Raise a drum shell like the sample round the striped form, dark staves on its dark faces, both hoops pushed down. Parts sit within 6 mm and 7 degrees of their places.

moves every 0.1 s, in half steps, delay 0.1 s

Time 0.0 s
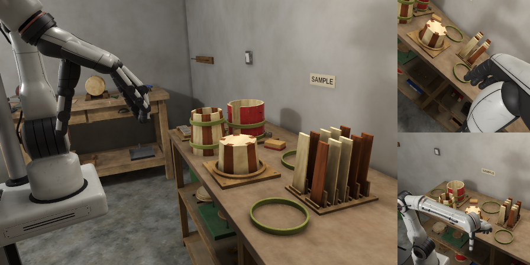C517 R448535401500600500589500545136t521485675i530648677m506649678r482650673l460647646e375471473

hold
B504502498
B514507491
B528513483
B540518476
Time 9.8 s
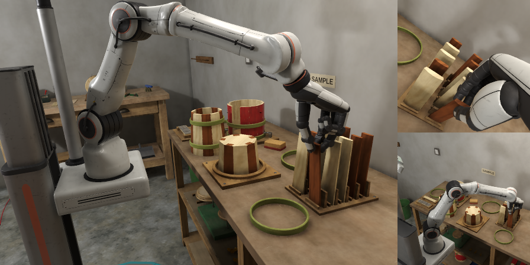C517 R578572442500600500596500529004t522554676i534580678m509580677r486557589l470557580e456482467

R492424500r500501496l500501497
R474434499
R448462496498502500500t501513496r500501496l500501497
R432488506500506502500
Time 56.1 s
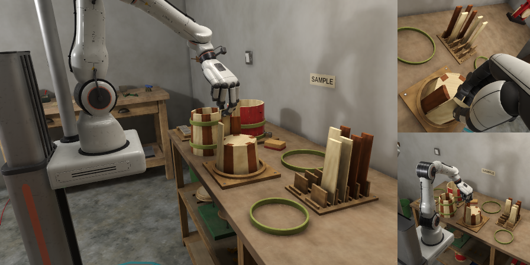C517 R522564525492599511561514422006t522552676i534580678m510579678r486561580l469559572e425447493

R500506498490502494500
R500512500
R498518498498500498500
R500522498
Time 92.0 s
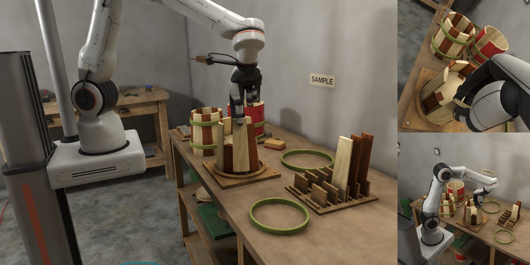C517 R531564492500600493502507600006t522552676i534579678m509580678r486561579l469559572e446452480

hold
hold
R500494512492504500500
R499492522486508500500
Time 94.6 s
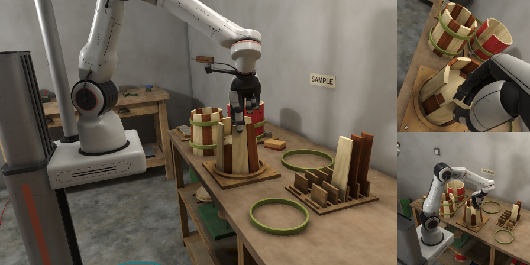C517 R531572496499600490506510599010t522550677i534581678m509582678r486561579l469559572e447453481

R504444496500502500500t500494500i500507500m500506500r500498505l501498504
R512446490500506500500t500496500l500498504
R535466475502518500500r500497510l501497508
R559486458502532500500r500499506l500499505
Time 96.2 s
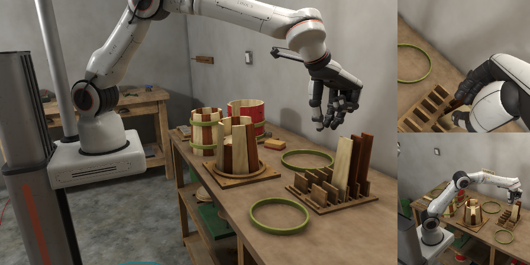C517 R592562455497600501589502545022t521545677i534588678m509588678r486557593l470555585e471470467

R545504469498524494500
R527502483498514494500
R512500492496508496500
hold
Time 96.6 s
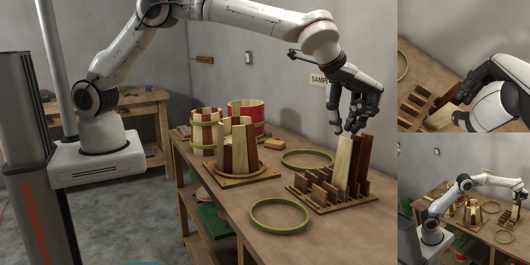C517 R601564450499600502595501531022t521545677i534588678m509588678r486557593l470555585e476475465

R498496502498500498500
hold
R498500500
R498508502
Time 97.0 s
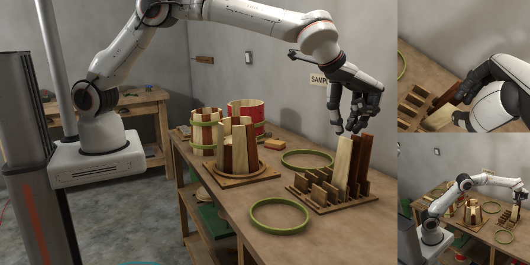C517 R602564449500600500596500529022t521545677i534588678m509588678r486557593l470555585e476475465

R498516502
R494518500
R492516500
R488512498
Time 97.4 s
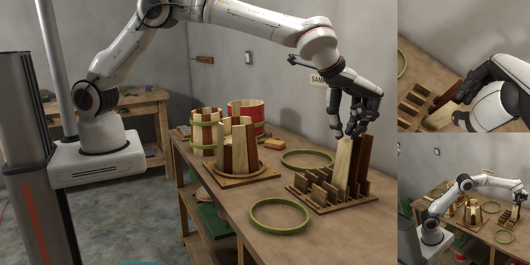C517 R601567449500600500596500529022t521545677i534588678m509588678r486557593l470555585e477475465

R486508498
R484510497
R482512495
R480514495
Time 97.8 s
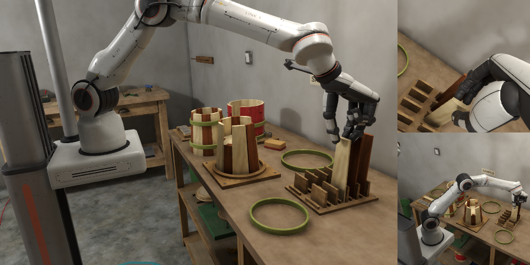C517 R599570448500600500596500529022t521545677i534588678m509588678r486557593l470555585e476474465

R480512495
hold
R496500500
hold
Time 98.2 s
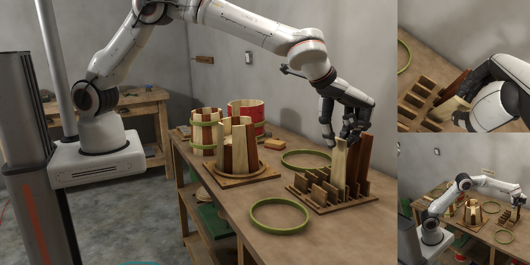C517 R596572447500600500596500529022t521545677i534588678m509588678r486557593l470555585e474473464

hold
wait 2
R496496502
hold
R498496502
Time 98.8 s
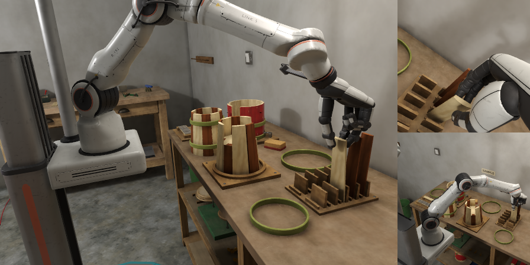C517 R596573448500600500596500529022t521545677i534588678m509588678r486557593l470555585e474473464

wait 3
Rt500505500i500494500m500494500
hold
Rt500505500i500494500m500494500
Rt500504500i499494500m500494500
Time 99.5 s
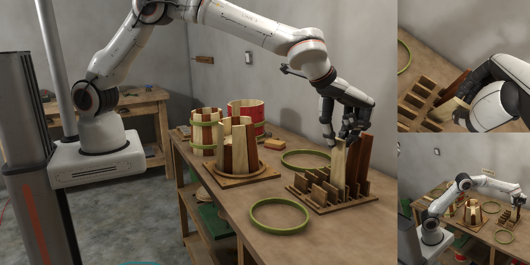C517 R596572448500600500596500529014t522549677i534584678m509584678r486557593l470555585e474473464

Rt500504500i500494500m500494500
Rt499500500i500493500m500494500
Rt500506498i499498498m499498498l501500499
Rt501512496i498497498m499497497r500501496l501501497
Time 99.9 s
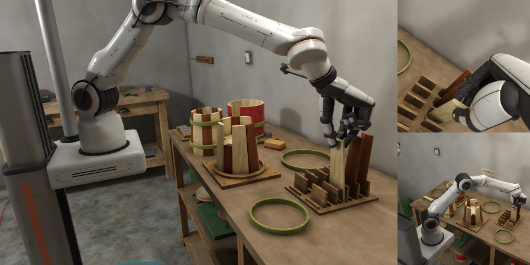C517 R596572448500600500596500529008t521550677i534578679m510579679r486557593l470555585e474473465

Rt502518494i498496497m499496496r500500496l501501496
Rt502515495r500500496l501501496
R498486502i499492497m500493497r499500496l501501496
R498466502t501513496r499500496
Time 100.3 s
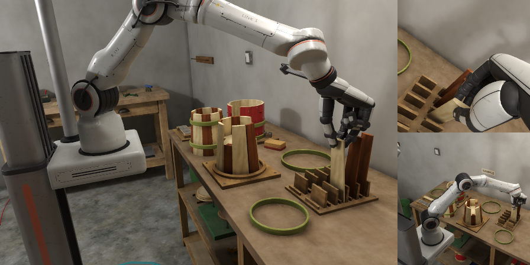C517 R596573448500600500596500529006t521552676i533580678m509579678r486557590l470556581e474473464

R496442500r500501496l500501497
R492424500r500501496l500500497
R476432497498496500500
R452462496498490500500m499493497r500501496l500501497
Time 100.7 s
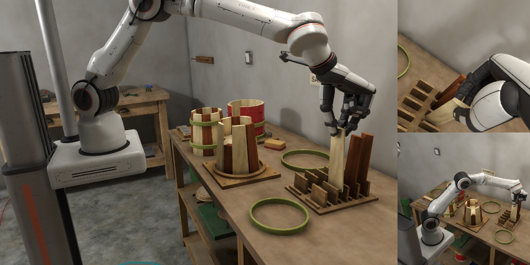C517 R595562448500600500596500529006t521552676i534579678m510579678r486558585l470557577e471470465

R446488506500476502500
R457496527500458502500
R469500543500446502500r499502498l500501498
R472500549500440504500
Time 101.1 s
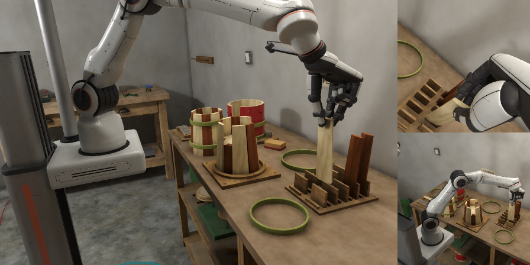C517 R586557449500600499589500546006t521552676i534579678m509579678r486559581l469558574e466466466

R474500549500440504500
R476502551500440504500
R474502551502438504500
R474504551502438504500
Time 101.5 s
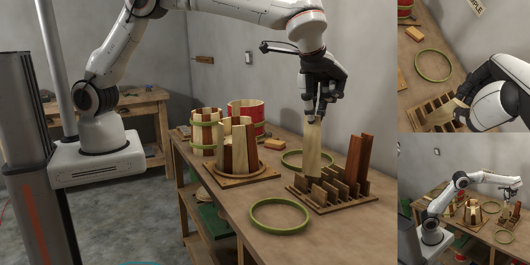C517 R581557460500600497560502580006t521552676i534579678m509579678r486560580l469559572e470469466

R474504551500440504500
R472506553500436504500
R472506553500436504500
R472508555500434502500
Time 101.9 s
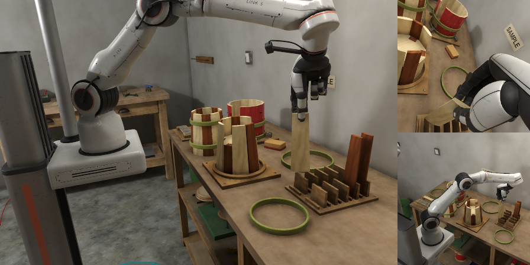C517 R575557471501600496516504599006t521552676i534579678m509579678r486560580l469559572e477475468

R470508559500432502500
R468508561498428504500
R466510567498420502500
R464514573498412502500
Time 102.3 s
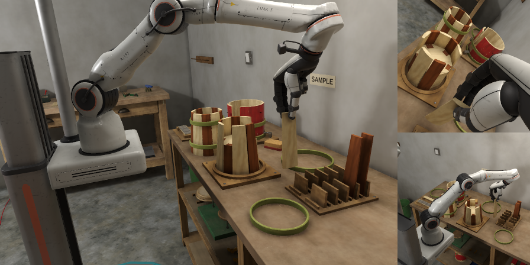C517 R569559483503600495465506593006t521552676i534579678m509579678r486560580l469559572e483481474

R462514573498414502500
R460514571498418502500
R454512559498432502500
R449510544498454502500
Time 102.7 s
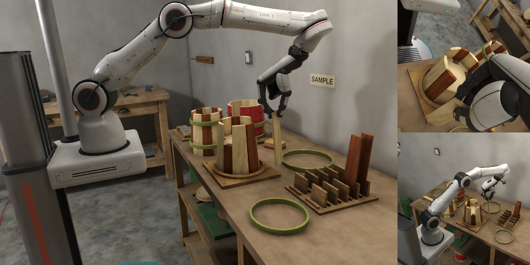C517 R562562498507600496416508553006t521552676i534579678m509579678r486560580l469559572e486483486

R451508528500474502500
R459504515
R474502507502498502500
R488500502
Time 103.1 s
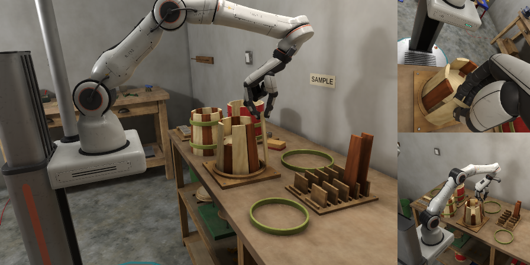C517 R553564505508600497406508532006t521552676i534579678m509579678r486560580l469559572e480476492

R496500500
hold
hold
hold
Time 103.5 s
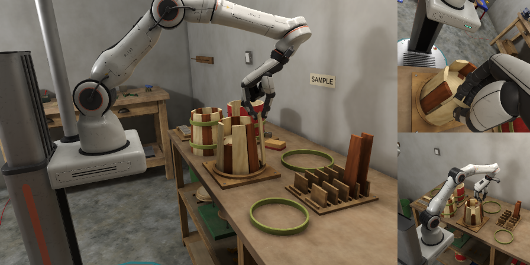C517 R551564505507600498405507532006t521552676i534579678m509579678r486560580l469559572e480475492

hold
hold
R498498498
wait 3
R486494506496502494500
R476492509494504490500
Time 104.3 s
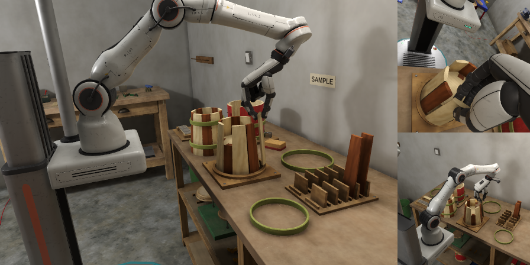C517 R551564505507600497406508532006t521552676i534579678m509579678r486560580l469559572e480475492

R476492507
R486498504502502502500
R494504502504502508500
R496508500504500510500
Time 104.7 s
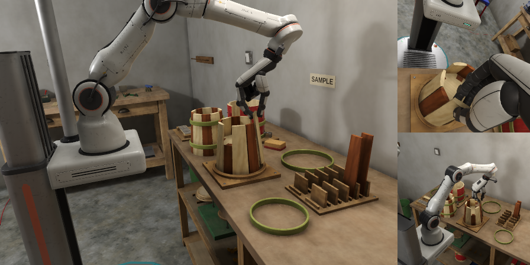C517 R547563507510599496407511534006t521552676i534579678m509580678r486560580l469559572e474470492

R496512498502500508500
R496516500
R498520500500500500500
R498522500
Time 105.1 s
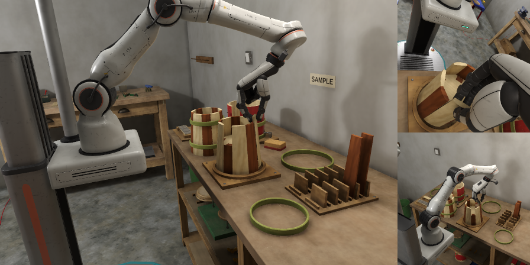C517 R547567507505600497406506534006t521552676i534579678m509580678r486560580l469559572e478473492

R496520498498500496500
R496516498498500492500
R496508500
hold
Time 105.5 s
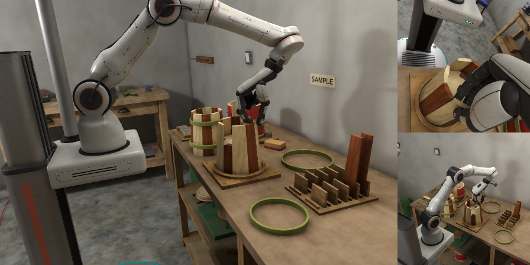C517 R547571507508600496406509534006t521552676i534579678m509580678r486560580l469559572e477473492

hold
Rt503513497r500501499
Rt502510497i499494498m499494497
Rt501503499i500498499m500498499r500501500
R498500500t500500499i500501500m500501500r500499500
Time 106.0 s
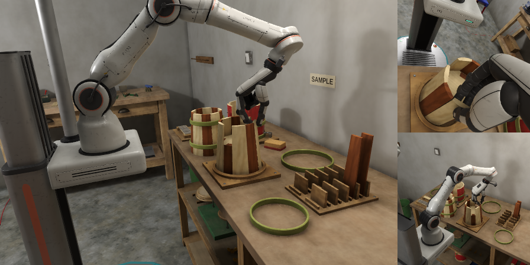C517 R547572507509600496406509534006t521552676i534579678m509580678r486561579l469559572e477472492

R498502500t500499500m500502500
R498498500t500499500i500502500m500502500
R498478498t500498500i500503500m500503500
R500454498t500494500i500507500m500507500r500500502l500499502
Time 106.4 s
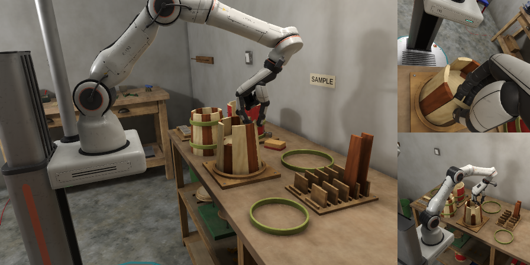C517 R547572507508600496406509534010t521550676i534580678m509581678r486560579l469559572e477472492

R502444496500506500500t500495500r500499505
R510448488500514502500t500497500m500504500l500499506
R529466473500532502500r500498509l502496506
R545488457502552502500l501498508
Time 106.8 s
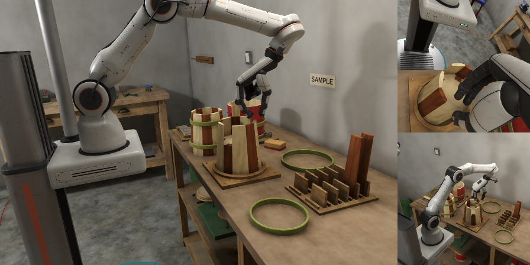C517 R548561506508600496408509538021t521545676i534587678m509588678r486559584l468558575e475471491

R558498448502568502500r500500505
R566498440502576500500r500500503l500501504
R574498432504584498500r500500503l501500502
R578500429504590498500
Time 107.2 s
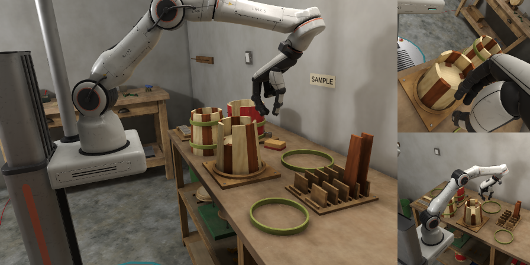C517 R560559495503600493436507577022t521545676i534587678m509588678r486558591l469556583e482477482

R580500429502590498500i499500500r500500502l501499501
R576502432502584496500
R570502438502578494500
R562502442502572494500
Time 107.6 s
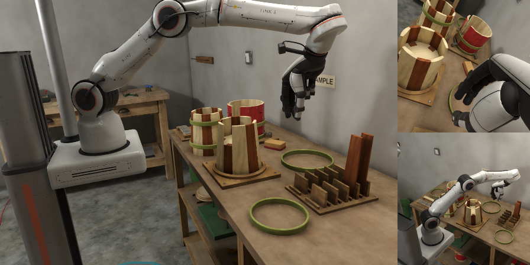C517 R577560481498600495497505600022t521545676i534588678m509588678r486557594l470555585e484483471

R558502446500568494500
R558504448500566494500
R556502452500562494500
R554504452498562494500
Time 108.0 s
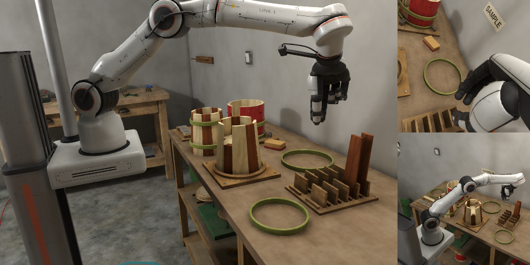C517 R591561469496600498548503588022t521545676i533588678m509588678r486557594l470555585e483483466

R554504450498562494500
R554504452498562494500
R549506456498558494500
R541504463498550494500
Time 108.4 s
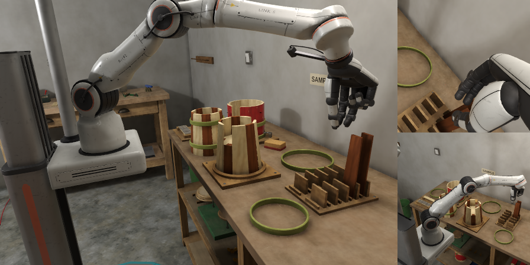C517 R603562459497600501583502556022t521545676i533588678m509588678r486557594l470555585e483483465

R529502473498536494500
R519500485496522494500
R508500494496510496500
hold
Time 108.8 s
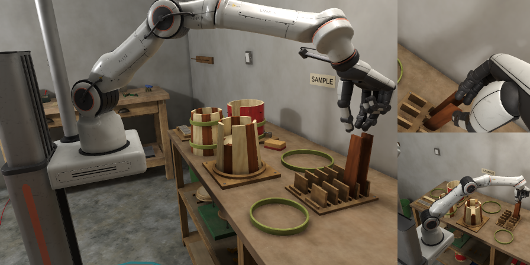C517 R610563452499600502595500531022t521545676i533588678m509588678r486557594l470555585e483483465

hold
hold
hold
hold
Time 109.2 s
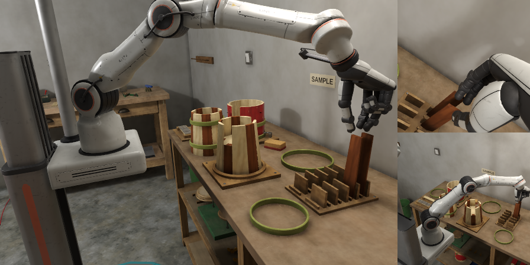C517 R611563452500600500595500530022t521545676i533588678m509588678r486557594l470555585e483482465

R496500502
hold
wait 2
R498506500500502500500
R496514502
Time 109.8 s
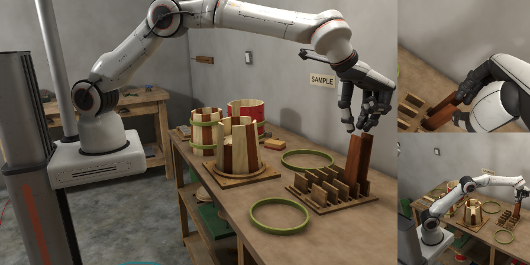C517 R611564452500600500595500530022t521545676i533588678m509588678r486557594l470555585e483482465

R494518502
R494514500
R490512498
R486510498
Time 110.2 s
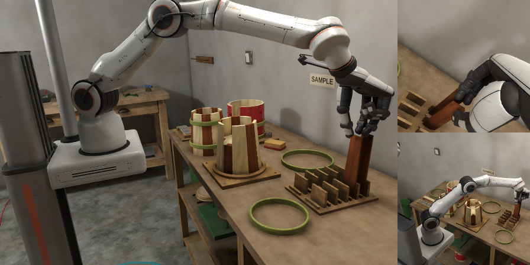C517 R610568452500600500596500529022t521545676i533588678m509588678r486557594l470555585e483482465

R482508495
R480510495
R480514495
R482514497
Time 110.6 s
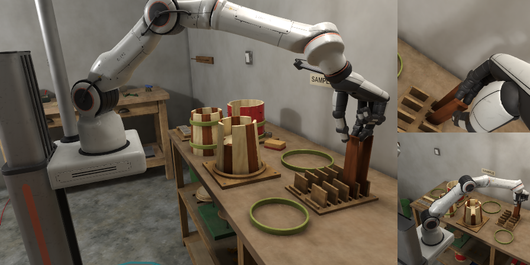C517 R606571451500600500596500529022t521545676i533588678m509588678r486557594l470555585e481480465

R488506500
R494498500
hold
hold
Rt500502500i500497500m500497500
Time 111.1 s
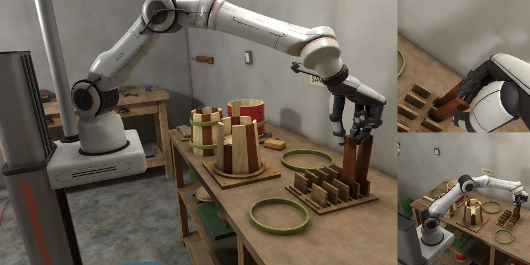C517 R605572450500600500596500529022t521545676i533588678m509588678r486557594l470555585e480479465

Rt500504500i500495500m500494500
Ri500495500
Rt500504501i500495500m500494500
Rt500503501i500495500m500494500
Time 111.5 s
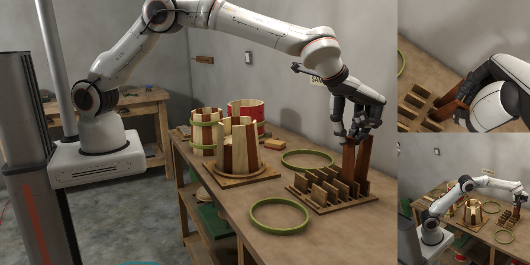C517 R605572450500600500596500529013t521549676i533583678m509583678r486557594l470555585e480479465

Rt500504500i500494500m500494500
Rt500506500i500494500m500494500
Rt500503499i500499499m500498499
Rt501509498i499498499m500497498r500500499l500501499
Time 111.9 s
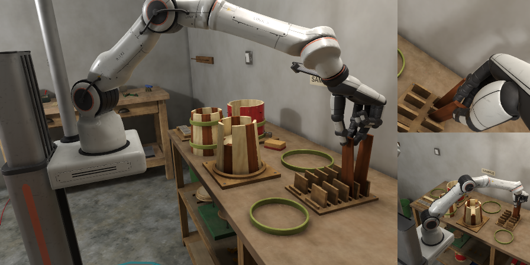C517 R605572450500600500596500529006t521550678i534577679m509577679r486557594l470555585e480479465

Rt501514495i499496497m499495496r500500496l501500496
R498496502t501516494i499493497m499493496
R498480502t501515495r500500496l501501496
R498458500r500500496l501501496
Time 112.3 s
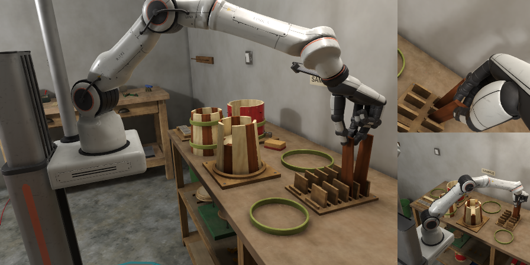C517 R605572451500600501596500529004t521552677i534578678m509578678r486557590l470555581e480479465

R496432500t501514496i498493498r499500496
R488426500r499501496l500501497
R470442495498500500500r500501496l500501497
R448474492
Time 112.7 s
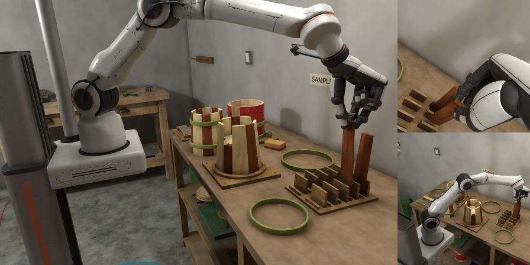C517 R603558450501600500596499529004t521552677i534578678m509578678r486558585l470557577e477475466

R436492502500496502500r500501496l500501497
R431496516500490502500
R427498530500486504500
R423498537500484504500r499502498l500501498
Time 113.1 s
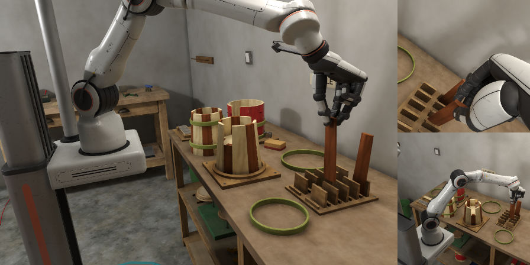C517 R590557451500600499594500533004t521552677i533578678m509578678r486558581l469558574e467466468

R419498541500482504500
R415498543500480504500
R413502543500480504500
R408504545500480504500
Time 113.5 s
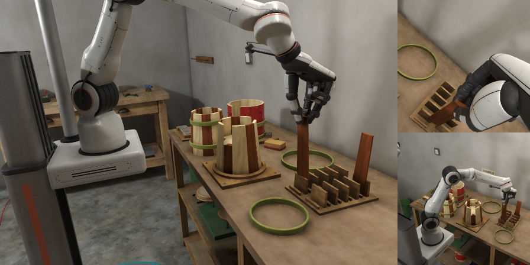C517 R572557460499600498589501546004t521552677i533578678m509578678r486560580l469559572e455457472

R404506547500478506500
R404506547500478506500
R402508549500478504500
R400508549500478504500
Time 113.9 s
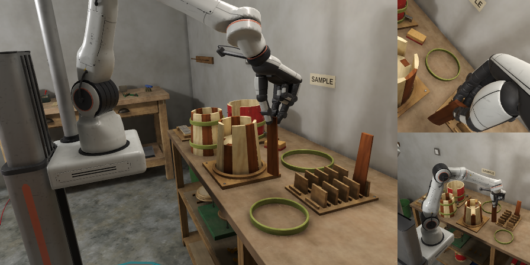C517 R551558470498600496581504559004t521552677i533578678m509578678r486560580l469559572e442451477

R400508549500478506500
R402510549500478506500
R402512549500478506500
R408510547500480504500
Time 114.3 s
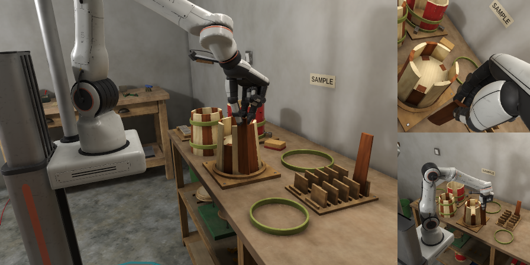C517 R530561480497600495570506571004t521552677i533578678m509578678r486560580l469559572e427447482

R423508541500482504500
R443506536502486504500
R479506535502492504500
R507508540502494504500
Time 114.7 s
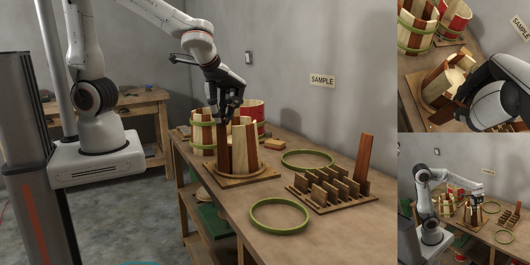C517 R515563489497600494562507579004t521552677i533578678m509578678r486560580l469559572e415446486

R521508537
R519506525
R510502512
hold
